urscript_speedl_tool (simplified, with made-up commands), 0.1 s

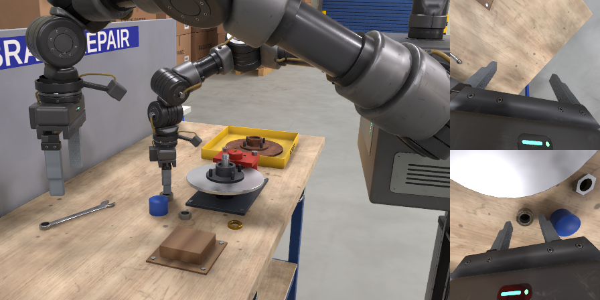R -152 500 1207, 0 100 0, 19 0 -98, 54. L -247 273 699, 0 100 0, 7 0 -100, 110. Base. Camera 544, 1 31 95, 100 -3 0

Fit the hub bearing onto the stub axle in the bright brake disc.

right: speedl(in_tool([-0.001, 0.000, 0.061, 0.00, 0.00, 0.00]), a=5)
right: rq_move(129)
left: speedl(in_tool([0.000, 0.000, 0.000, 0.00, 0.00, 0.00]), a=5)
left: rq_move(0)
set_base([0.000, 0.000, 0.00])
